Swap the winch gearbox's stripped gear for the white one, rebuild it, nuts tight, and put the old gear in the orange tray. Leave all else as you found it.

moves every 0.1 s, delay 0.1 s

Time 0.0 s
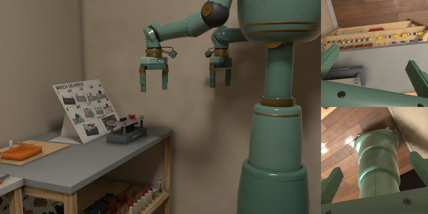C509 R567535627501600501568499573110e638469618 L494535586501600500431501427110e544466535

hold
Le493498494
L500499500e483495486
Le476492481
L500500500e473490482
L501500500e472488484
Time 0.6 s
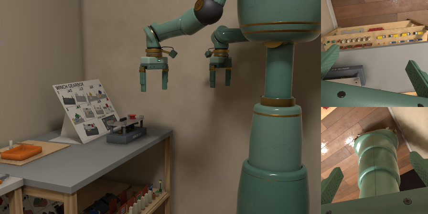C509 R567535627501600501568499573110e637469618 L494535586500600500431500427110e535463529

Le472486486
Le472484489
L501500500e472482492
L501500500e473481494
Le474481497
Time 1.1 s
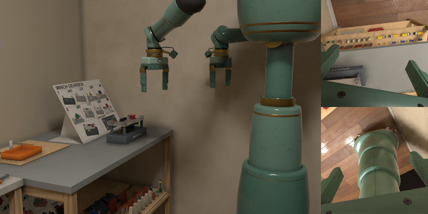C509 R567535627501600501568499573110e637469618 L494535586500600499432499427110e524456524

Le476481499
L501499500e478480501
Le481482503
L500500499500500499500
L500500499
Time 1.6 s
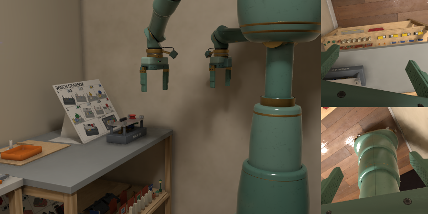C509 R567536627501600501568499573110e637469618 L494535586500600500432500427110e511446524

hold
hold
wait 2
Re501500512
Re502500520
hold
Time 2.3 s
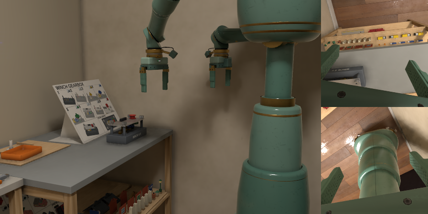C509 R567535626501600501568499573110e638469620 L494535586501600500432500427110e511446524

hold
hold
hold
B501501498
B505505491
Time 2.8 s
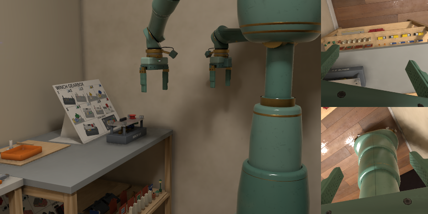C509 R567535627501600501568499573110e638469623 L494535586501600500432500427110e511446524

B511511482
R498500500 B517516473
B522520465
B526523458
B528526454
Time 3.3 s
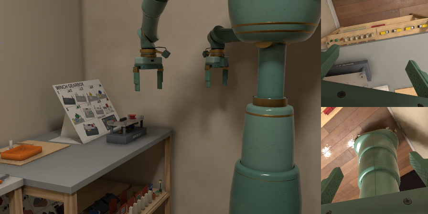C509 R562535630501600501574499568110e632469621 L486535595500600500426500433110e498446532

B529527453
B529526453
B528525455
B525523460
B520519467
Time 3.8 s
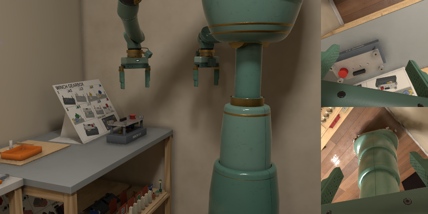C509 R551535640501600500585499553110e618469618 L470535620501600499415500448110e468446557

B515514475
B510509484
hold
hold
hold
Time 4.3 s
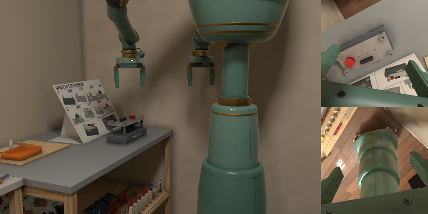C509 R548536644501600500588499547110e614469617 L466536629501600499411500454110e461446565

hold
R500501500
R499503500
R500504500e500505500 L500499500e498503499
R501504500e500507500 Le496504498
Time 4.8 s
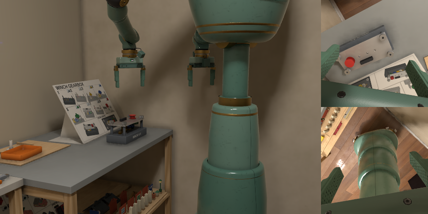C509 R548536644501600500588499547110e614469617 L466535629500600499411500454110e462446565

R501505500e500508499 Le496504498
R500507500e500507500 Le497504498
R500509500e500509500 Le497506498
R500509500e500510500 Le496506498
R500510499e500511500 Le495506498
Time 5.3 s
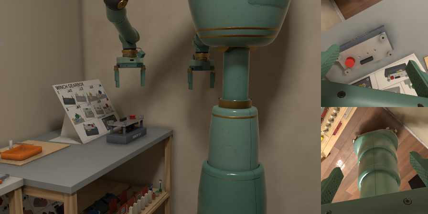C509 R548540644501600500588499547110e614473617 L466535629500600500411500453110e460449563

R500511499e500512500 L501499500e495507498
R501513500e500513500 Le495508497
R500514500e500515500 Le494509497
R500515500e500516500 Le494509498
R500515500e500516500 Le494510498
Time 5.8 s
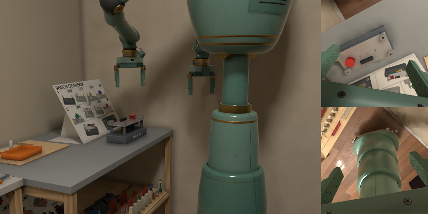C509 R548547643501600500588499547110e614480617 L466535629500600500411500453110e457453562

R500516500e500517500 Le494510498
R500517500e500518500 Le494511498
R501518500e500519500 Le494511498
R500519500e500519500 Le494511498
R500520500e500520500 Le494511498
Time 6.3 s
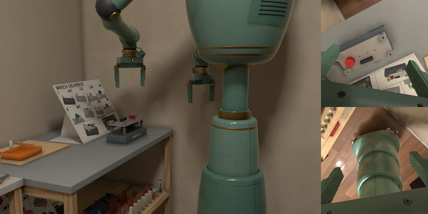C509 R548557644501600500588499547110e614491617 L466535629500600500411500454110e453459560

R500520500e500520500 Le494512499
R501521500e500520500 Le494512499
R501521500e500520500 Le494511499
R500522499e500520501 Le494511500
R500522499e500520501 Le494511500
